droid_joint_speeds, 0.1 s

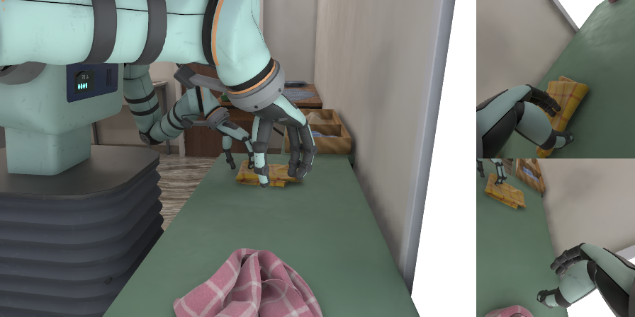R joints 60 82 -49 119 103 -61 23, 474 -226 142, -1 0 -100, 70 71 -1, 39, tips 13 14 105, 18 65 105, 4 65 105. L joints 2 32 -19 144 42 -93 51, 364 174 22, 15 -6 -99, -94 30 -16, 37, tips 13 -15 104, 18 -64 105, 3 -64 105. Torso joints 224. Base. Camera 489 -668 297, -15 95 -29, 99 15 -1

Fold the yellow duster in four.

[0.00, 0.00, 0.00, 0.00, 0.00, 0.00, 0.00, 0.52, 0.000, 0.000, 0.000, 0.000, 0.000, 0.000, 0.000, 0.000, 0.000, 0.39, 0.13, 0.16, 0.02, 0.87, -0.69, 0.24, 0.45, -0.004, 0.012, 0.000, 0.000, -0.014, 0.000, 0.000, -0.011, 0.000, 0.000, 0.000, 0.000, 0.00]
